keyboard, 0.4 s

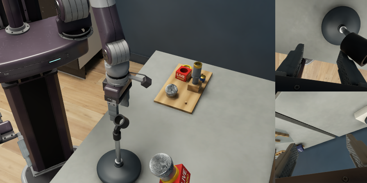R -335 691 482, 38 69 -61, 85 0 52, 94. L -60 715 731, 0 100 -1, -39 -1 -92, 66. Base. Camera 921, 0 66 75, 100 0 0

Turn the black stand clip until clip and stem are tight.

R> d1 L> d43 s52 q1
